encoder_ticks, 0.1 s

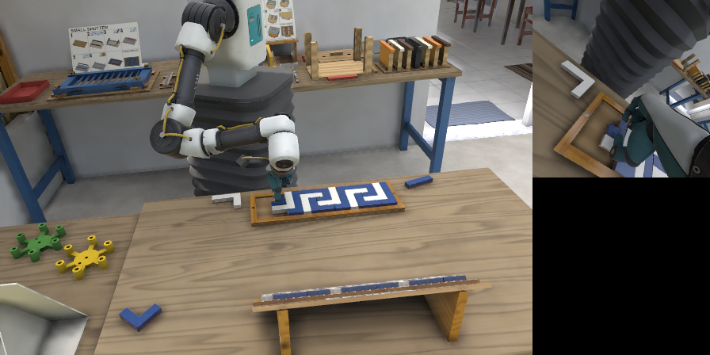R joints -8 39 116 76 -110 -95, 248 -294 867, -1 -2 -100, -54 84 -2, 15, tips 17 26 106, 17 69 108, 6 44 74, -10 40 66, -22 39 60. Torso joints 423. Base. Camera 706 -1173 1536, -41 75 -52, 90 44 -8
1952,2496,3372,2918,800,966,15,17,26,106,17,69,108,6,44,74,-10,40,66,-22,39,60,423,0,0,2048

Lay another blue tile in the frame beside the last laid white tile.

1949,2501,3373,2922,805,965,16,17,26,106,17,69,107,6,44,73,-10,40,66,-21,39,60,423,-11,-9,2025
